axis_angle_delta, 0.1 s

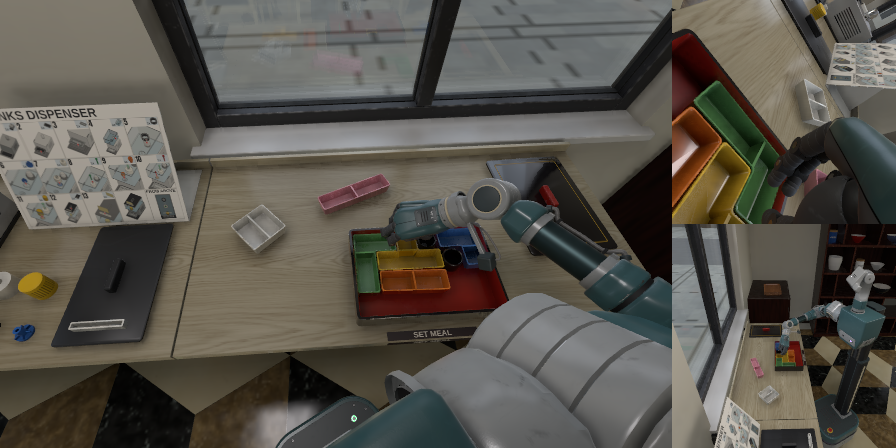R 363 -342 103, 33 -5 -94, 38 92 8, 17, tips 15 31 124, 24 63 126, 7 63 125, -10 40 66, -22 40 59. Base. Head -29 56. Camera 113 -40 701, 49 -27 -83, -49 -87 0

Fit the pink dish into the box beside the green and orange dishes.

position: 5.5 -0.4 0.0; rotation: -0.13 -0.03 0.99 4.5; gripper: 1.8; thumb: 0.0 0.0 0.0; index: 0.0 0.1 0.0; middle: 0.0 0.0 0.0; ring: 0.0 0.0 0.0; little: 0.1 -0.1 0.1
base: 0.0 0.0 0.0
